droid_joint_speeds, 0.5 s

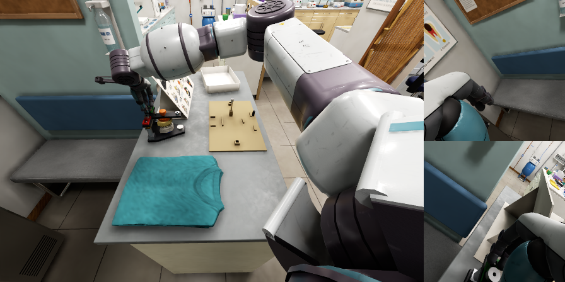R joints 124 47 -112 95 59 -79 98, 829 -321 145, -1 -1 -100, 72 -69 0, 34, tips 21 31 154, 33 85 155, 9 85 155. L joints 106 38 -45 106 61 -111 48, 721 174 467, 1 0 -100, -100 0 -1, 119, tips 22 14 152, 30 -130 154, 6 -130 154. Torso joints 485. Base. Head -47 45. Camera 168 -59 571, 48 -51 -71, -73 -68 0

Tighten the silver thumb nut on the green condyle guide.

[0.00, 0.27, -0.01, -0.03, 0.47, 0.99, -1.80, 0.72, 0.000, 0.000, 0.000, 0.000, 0.000, 0.000, 0.000, 0.000, 0.000, -0.01, 0.00, 0.00, 0.00, 0.00, 0.00, 0.00, 0.00, 0.000, 0.000, 0.000, 0.000, 0.000, 0.000, 0.000, 0.000, 0.000, 0.003, 0.000, 0.000, 0.000, 0.00, 0.00]
